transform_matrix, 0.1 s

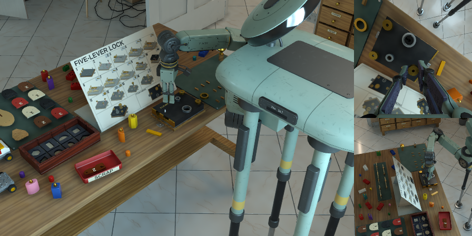R 570 24 908, 0 0 -100, -54 84 0, 23. Base. Camera -488 1015 1960, 56 -54 -63, -70 -71 0
matrix: -0.841 -0.541 -0.001 0.570 -0.541 0.841 -0.002 0.024 0.002 -0.001 -1.000 0.908; gripper: 0.023
base: 0.000 0.000 0.000

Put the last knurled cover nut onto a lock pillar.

matrix: -0.646 -0.763 0.000 0.572 -0.763 0.646 -0.002 0.044 0.002 -0.001 -1.000 0.902; gripper: 0.015
